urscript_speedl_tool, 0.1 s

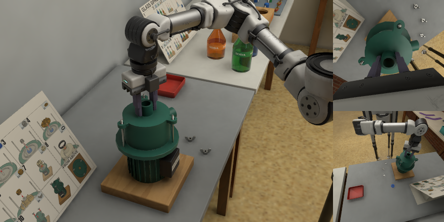R -63 580 849, 0 100 1, 79 0 61, 38. Base. Camera 845, -1 57 82, 100 1 0

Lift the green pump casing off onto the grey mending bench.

speedl(in_tool([0.004, 0.002, -0.154, 0.00, 0.00, 0.00]), a=5)
rq_move(255)
set_base([0.000, 0.000, 0.00])
